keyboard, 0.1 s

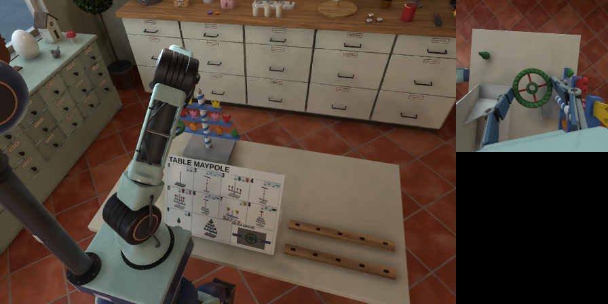R -279 816 932, -25 97 -1, -5 -1 100, 93. Base. Camera 1065, -6 72 69, 100 8 0

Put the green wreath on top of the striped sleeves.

> d8 r21 w8 e2 x9
